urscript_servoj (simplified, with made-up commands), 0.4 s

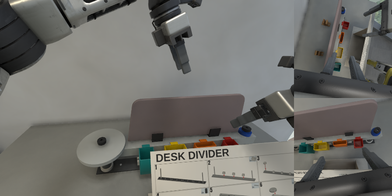R joints 112 73 -89 124 -91 75 34, 440 -246 1065, 53 20 -82, 35 -94 0, 99. L joints 120 7 -86 57 -59 89 -20, 490 -53 1194, 9 -41 -91, -98 -22 0, 34. Torso joints 364. Base. Head 6 26. Camera 131 9 1268, 89 9 -44, 10 -99 0
right: servoj([1.9528, 1.2656, -1.5454, 2.1653, -1.5843, 1.3175, 0.5890])
right: rq_move(26)
left: servoj([2.0989, 0.1236, -1.4986, 0.9985, -1.0273, 1.5525, -0.3502])
left: rq_move(177)
set_torso([0.364])
set_base([0.000, 0.000, 0.0000])
set_head([0.1034, 0.4533])

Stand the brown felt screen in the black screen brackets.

halt
